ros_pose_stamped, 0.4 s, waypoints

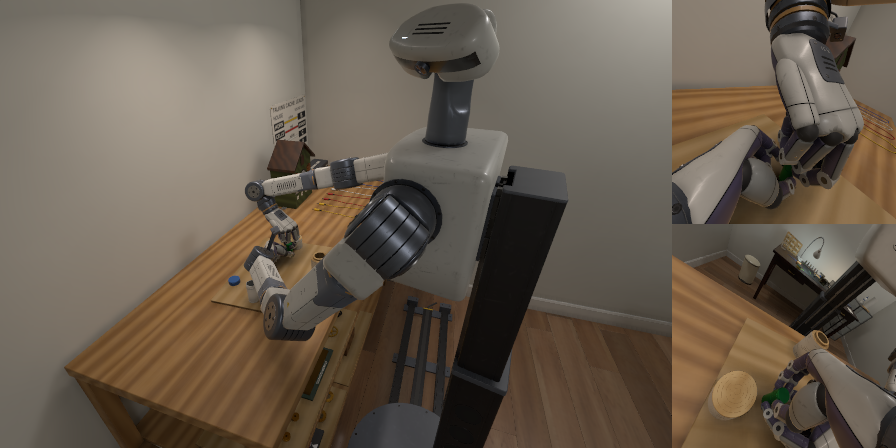R 576 -160 64, 0 0 -100, -100 3 0, 14, tips 15 33 123, 24 60 124, 6 62 125, -10 40 63, -21 39 57. L 576 -155 30, -28 -77 -57, -94 34 0, 7, tips 15 -31 124, 16 -62 125, 7 -45 62, -10 -43 56, -22 -42 51. Base. Camera -70 616 711, 43 -75 -50, -87 -49 -1
right_pose: {position: {x: 0.5756, y: -0.1599, z: 0.0637}, orientation: {x: 0.695, y: -0.719, z: 0.001, w: 0.002}}
right_gripper: {position: 0.0140}
right_thumb: {thumb_x: 0.0150, thumb_y: 0.0325, thumb_z: 0.1233}
right_index: {index_x: 0.0236, index_y: 0.0605, index_z: 0.1245}
right_middle: {middle_x: 0.0055, middle_y: 0.0625, middle_z: 0.1249}
right_ring: {ring_x: -0.0099, ring_y: 0.0400, ring_z: 0.0628}
right_little: {little_x: -0.0209, little_y: 0.0394, little_z: 0.0567}
left_pose: {position: {x: 0.5759, y: -0.1546, z: 0.0295}, orientation: {x: 0.508, y: -0.727, z: 0.267, w: 0.378}}
left_gripper: {position: 0.0073}
left_thumb: {thumb_x: 0.0147, thumb_y: -0.0312, thumb_z: 0.1236}
left_index: {index_x: 0.0158, index_y: -0.0616, index_z: 0.1247}
left_middle: {middle_x: 0.0069, middle_y: -0.0455, middle_z: 0.0623}
left_ring: {ring_x: -0.0102, ring_y: -0.0429, ring_z: 0.0559}
left_little: {little_x: -0.0220, little_y: -0.0420, little_z: 0.0512}
base: {forward: 0.0000, left: 0.0000, turn_left: 0.000}

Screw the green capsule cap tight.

right_pose: {position: {x: 0.5748, y: -0.1626, z: 0.0617}, orientation: {x: 0.323, y: -0.946, z: 0.000, w: -0.002}}
right_gripper: {position: 0.0002}
right_thumb: {thumb_x: 0.0180, thumb_y: 0.0578, thumb_z: 0.1134}
right_index: {index_x: 0.0219, index_y: 0.0484, index_z: 0.1200}
right_middle: {middle_x: 0.0055, middle_y: 0.0481, middle_z: 0.1186}
right_ring: {ring_x: -0.0099, ring_y: 0.0401, ring_z: 0.0591}
right_little: {little_x: -0.0209, little_y: 0.0399, little_z: 0.0539}
left_pose: {position: {x: 0.5758, y: -0.1562, z: 0.0293}, orientation: {x: 0.508, y: -0.727, z: 0.266, w: 0.378}}
left_gripper: {position: 0.0000}
left_thumb: {thumb_x: 0.0162, thumb_y: -0.0368, thumb_z: 0.1227}
left_index: {index_x: 0.0168, index_y: -0.0547, index_z: 0.1226}
left_middle: {middle_x: 0.0068, middle_y: -0.0446, middle_z: 0.0633}
left_ring: {ring_x: -0.0106, ring_y: -0.0426, ring_z: 0.0559}
left_little: {little_x: -0.0216, little_y: -0.0420, little_z: 0.0513}
base: {forward: 0.0001, left: -0.0001, turn_left: 0.001}
